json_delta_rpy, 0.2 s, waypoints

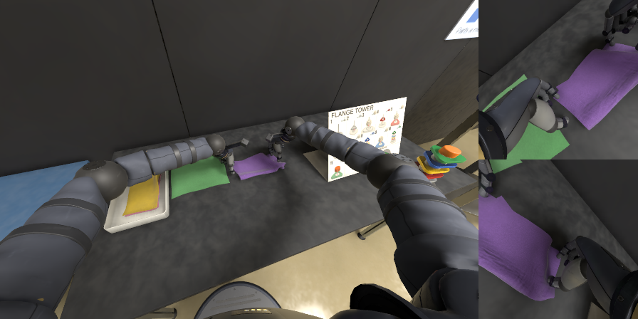R 662 -266 23, -19 -9 -98, 94 26 -21, 27, tips 15 17 125, 15 76 126, 6 43 74, -10 40 66, -22 39 59. L 620 -50 20, -19 -19 -96, -98 11 17, 28, tips 15 -17 124, 15 -77 126, 6 -43 74, -10 -40 66, -21 -39 59. Base. Head -8 46. Camera 128 -11 582, 69 -10 -72, -14 -99 0

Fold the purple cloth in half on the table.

{"right": {"position": {"x": 1.0, "y": -1.2, "z": -2.3}, "rotation": {"roll": 0.0, "pitch": 0.2, "yaw": 0.0}, "grip": 0.28, "thumb": {"thumb_x": 0.1, "thumb_y": 0.0, "thumb_z": 0.0}, "index": {"index_x": 0.0, "index_y": 0.1, "index_z": 0.2}, "middle": {"middle_x": -0.2, "middle_y": 0.1, "middle_z": 0.1}, "ring": {"ring_x": -0.1, "ring_y": 0.0, "ring_z": -0.5}, "little": {"little_x": 0.6, "little_y": 0.2, "little_z": -0.7}}, "left": {"position": {"x": 2.1, "y": 1.7, "z": -4.1}, "rotation": {"roll": 0.3, "pitch": 0.4, "yaw": 0.3}, "grip": 0.35, "thumb": {"thumb_x": 0.1, "thumb_y": 0.0, "thumb_z": 0.0}, "index": {"index_x": -1.8, "index_y": -10.8, "index_z": 0.2}, "middle": {"middle_x": 0.0, "middle_y": 0.0, "middle_z": 0.1}, "ring": {"ring_x": 0.0, "ring_y": -0.7, "ring_z": 0.0}, "little": {"little_x": 0.2, "little_y": -0.1, "little_z": 0.0}}}
